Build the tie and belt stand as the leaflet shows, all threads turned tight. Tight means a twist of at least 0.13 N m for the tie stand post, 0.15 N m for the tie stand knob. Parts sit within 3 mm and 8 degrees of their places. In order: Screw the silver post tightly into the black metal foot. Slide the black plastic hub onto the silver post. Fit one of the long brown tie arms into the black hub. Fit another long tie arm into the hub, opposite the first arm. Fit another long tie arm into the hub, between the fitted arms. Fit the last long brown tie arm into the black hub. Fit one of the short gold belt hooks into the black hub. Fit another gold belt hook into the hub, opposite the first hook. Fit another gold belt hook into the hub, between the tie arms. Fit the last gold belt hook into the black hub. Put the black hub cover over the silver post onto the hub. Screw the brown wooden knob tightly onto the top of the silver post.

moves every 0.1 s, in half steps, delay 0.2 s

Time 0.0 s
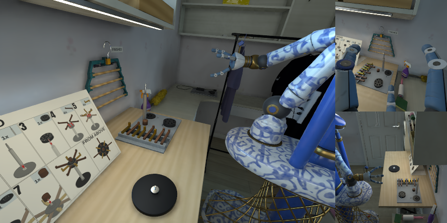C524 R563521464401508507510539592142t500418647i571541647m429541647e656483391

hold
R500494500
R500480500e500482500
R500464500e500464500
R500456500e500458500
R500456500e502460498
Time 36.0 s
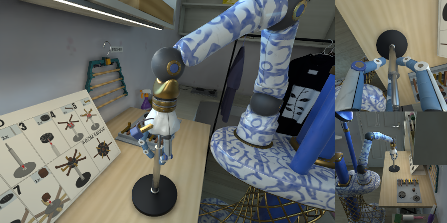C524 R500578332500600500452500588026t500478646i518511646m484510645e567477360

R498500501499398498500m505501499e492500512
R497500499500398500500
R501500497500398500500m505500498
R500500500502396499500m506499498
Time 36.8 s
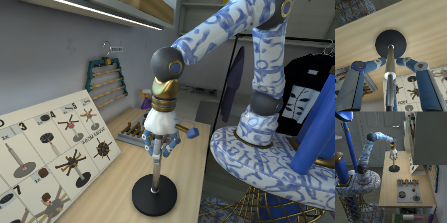C524 R499578332500600500413500450026t500478646i518512646m485512645e563477367

R502500499502398499500
R502500499502398499500m503497498
R501500502500398500500
R500500500499398498500m501498498
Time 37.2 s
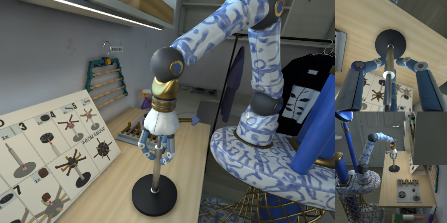C524 R499578332500600500474500403024t500478646i518512646m487511644e561477371

R500500500501398497500m501499499
R500500500502398499500t500499500i497497500m494501503
R500500500500398500500t500499501m492502504
R501500502500396500500i497497500
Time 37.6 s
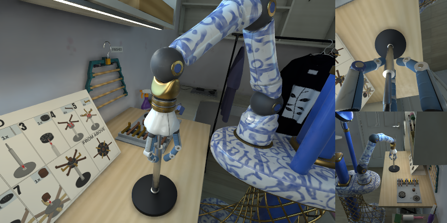C524 R499578332500600500551500414023t500478646i518512646m488509643e558477375

R501500502502398499500i497497500e492502512
R500500500502422499500t500503499i497498499m503498499
R500500500500462500500t500507497i492495496m509495496
R498500501498516501500t500511495i488492492m514492493
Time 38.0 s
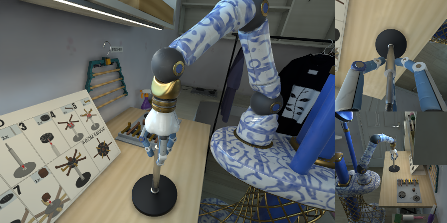C524 R500578332500600500597500475026t500477647i515509647m481511646e556478379

R498500501498566501500m511494495
R499498498500594500500t500507497i490492494m506496497
R499498498500602500500t500508497i489491494m507496497
R502498499498602501500
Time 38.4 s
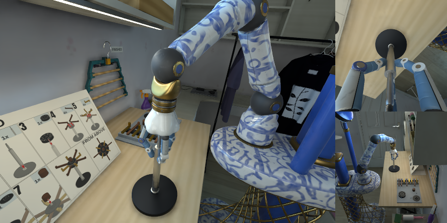C524 R499578332500600500595500468017t500481645i513510645m488507643e556478378

R502498499499602503500
R502498499500602500500
R503498501500602500500
R504498500498602501500
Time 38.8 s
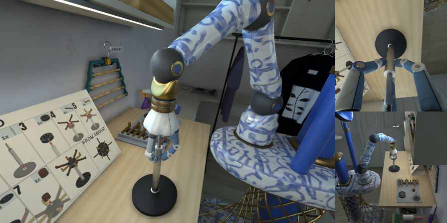C524 R499578332500600500544500410016t500480646i512509646m488506644e558477374

R504496500498602501500
R504498500500602500500i492492494m509497495e515498477
R506498498500604500500
R507496497500602500500
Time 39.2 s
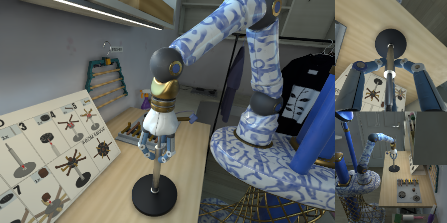C524 R499578332500600500468500405017t500480646i511509646m487506644e560477371

R506498498498602501500
R504498499498604501500
R506498498500602500500
R505498496500602500500i491490494m509494495
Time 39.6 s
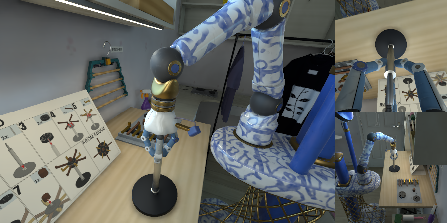C524 R499578332500600500410500457017t500481645i512509645m487508644e563477367

R504498494498602501500
R504498494498602501500
R505498496498602501500
R502498495500604500500
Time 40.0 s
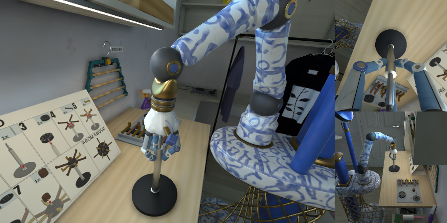C524 R499578332500600500406500534017t500482645i512510646m487508644e565477363

R502498495500602500500e512504474
R504498494498602501500
R504498494498602501500
R502498495500602500500
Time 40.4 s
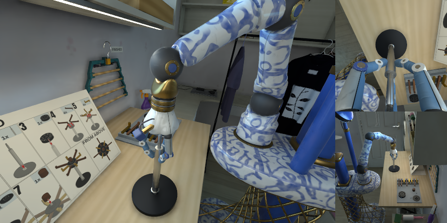C524 R499578332500600500458500591017t500482645i512510646m487508644e567478359

R502498495500602500500
R502498495500580500500
R500498496500536500500
hold
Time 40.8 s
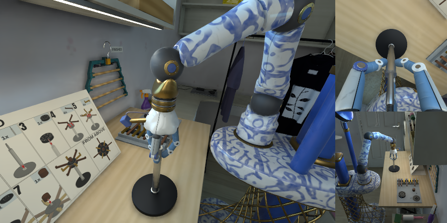C524 R499578332500600500535500594017t500482645i514510646m488508644e569478355

hold
Rt500505498i491492495m506495496
Rt500502500i497497499m502498499
Rt500499500i501500500m499500500
Rt500498500i501500500m499500500
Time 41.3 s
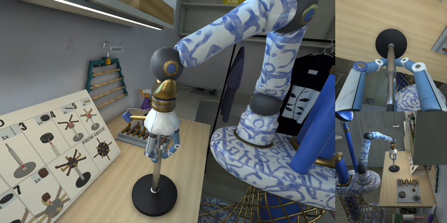C524 R499578332500600500550499587017t500482645i514510646m489509644e569479354

R500498496t500497500i500499499m498501500
Ri500498499
hold
Ri499497498
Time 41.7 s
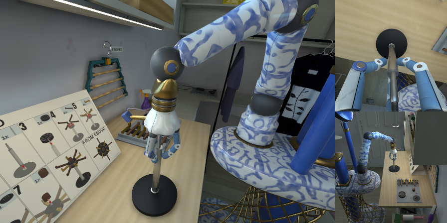C524 R499578332500600500550500587022t500480645i517513648m487510644e569479354

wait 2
R499500498500492500500i498496498
R500500500500456500500t500501500i497496498
R500500500500418500500
R500498500500402500500
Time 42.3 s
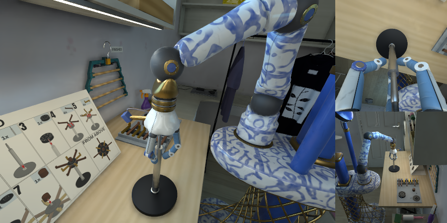C524 R499578332500600500547500588024t500479645i518513647m486510644e569479354

R500498500500396500500i497496499
R500500500500398500500
R500500500500398500500i497497499
R500500500500396500500m502500499
